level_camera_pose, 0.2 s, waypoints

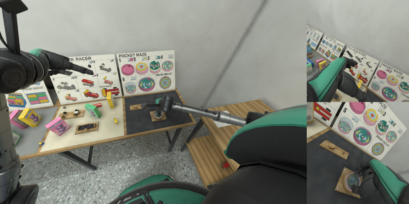R 47 540 406, 0 100 1, -7 -1 100, 31, tips 15 23 125, 24 69 125, 7 69 125, -10 41 66, -21 39 59. L -247 185 321, 35 62 70, 87 6 -49, 96, tips 15 12 123, 21 -106 124, 4 -106 125, -13 -107 122, -28 -104 102. Camera 1347, 2 74 67, 100 -3 0
R512635351500600501493499600031t500500500i500500500m500500500r500500500l500500500 L438546330535562570587506451096t500500500i500500500m500500500r500500500l500500500

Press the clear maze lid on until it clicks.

R512635351500600501493499600026t500503500i500498500m500499500l500500499
